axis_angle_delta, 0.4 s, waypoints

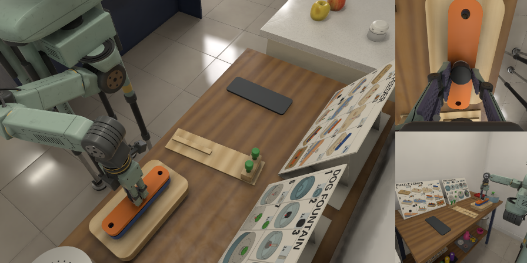R 597 -255 962, 0 0 -100, -100 -4 0, 36. Base. Camera 993 -408 1689, -41 45 -80, 80 59 -8

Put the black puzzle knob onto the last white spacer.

position: 0.0 -0.1 -0.1; rotation: 0.00 0.00 -1.00 52.2; gripper: 2.8
base: 0.0 0.0 0.0
